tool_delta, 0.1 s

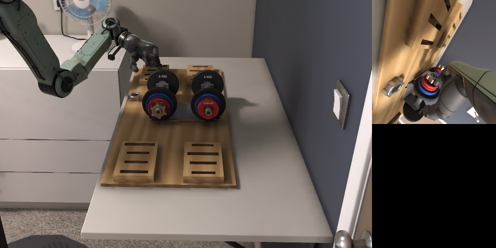R -139 620 1541, 17 24 -96, 95 22 23, 42, tips 19 13 148, 18 97 149, 8 53 89, -14 48 80. Base. Camera 738, 0 48 88, 100 -1 0

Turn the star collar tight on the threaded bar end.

R524501507501500498499t500500500i502499501m500500500r500500499 B500500500
